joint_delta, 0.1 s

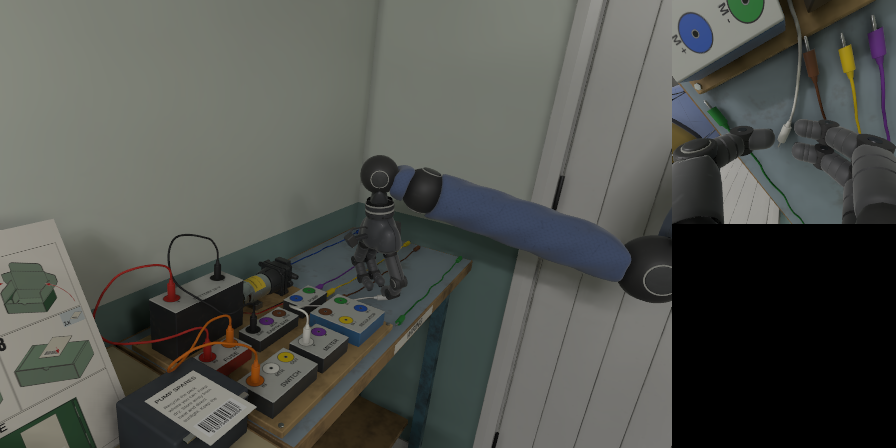R joints 18 2 10 87 -16 -111 56, 753 -352 846, -12 -6 -99, 62 -79 -2, 20, tips 0 -22 159, 15 21 160, -15 21 160. Torso joints 932. Base. Camera 742 553 1304, 13 -94 -33, -98 -16 8

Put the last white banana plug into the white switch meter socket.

R483495511523538540550499t500499500i500500500m500500500
